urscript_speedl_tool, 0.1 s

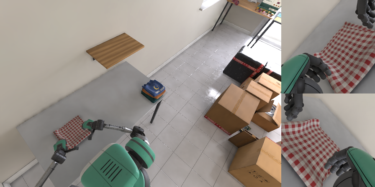R -291 1159 449, -8 100 3, -92 -9 38, 45, tips 15 17 124, 21 77 126, 4 77 125, -13 78 122, -27 80 110. L -421 1157 311, -4 100 7, 48 8 -88, 46, tips 14 -17 124, 21 -77 125, 4 -77 125, -13 -78 121, -28 -80 109. Base. Camera 1225, 9 80 59, 99 -11 0

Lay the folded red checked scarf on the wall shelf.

speedl(in_tool([0.013, -0.039, 0.095, 0.02, -0.04, 0.03]), a=5) # right
rq_move(131) # right
set_thumb([0.000, 0.000, 0.000]) # right
set_index([0.000, 0.000, 0.000]) # right
set_middle([0.000, 0.000, 0.000]) # right
set_ring([0.000, 0.000, 0.000]) # right
set_little([0.000, 0.000, 0.000]) # right
speedl(in_tool([0.017, 0.037, 0.104, 0.00, 0.00, 0.00]), a=5) # left
rq_move(130) # left
set_thumb([0.000, 0.000, 0.000]) # left
set_index([0.000, 0.000, 0.000]) # left
set_middle([0.000, 0.000, 0.000]) # left
set_ring([0.000, 0.000, 0.000]) # left
set_little([0.000, 0.000, 0.000]) # left
set_base([0.000, 0.000, 0.00])
